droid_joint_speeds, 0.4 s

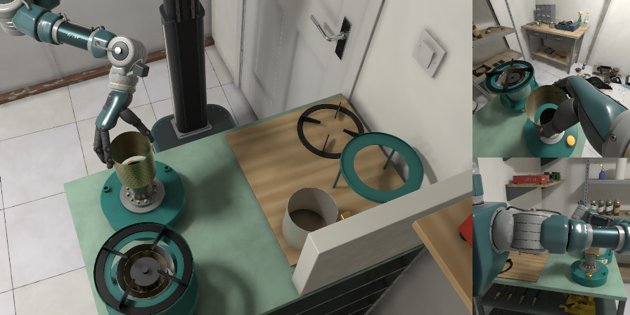R joints 68 75 -71 121 35 -83 134, 557 -343 264, 57 18 -80, 28 -96 -2, 95, tips 15 -8 124, 21 105 124, 4 99 126, -12 97 121, -28 98 106. Torso joints 804. Base. Camera 1228 -383 1212, -50 23 -84, 38 92 3

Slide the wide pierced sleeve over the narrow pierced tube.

[-0.25, -0.05, -0.26, -0.10, -0.39, 0.28, 0.33, 0.18, 0.000, 0.000, 0.000, 0.000, 0.000, 0.000, 0.000, 0.000, 0.000, 0.000, 0.000, 0.000, 0.000, 0.000, 0.000, 0.001, 0.000, 0.000, 0.000]
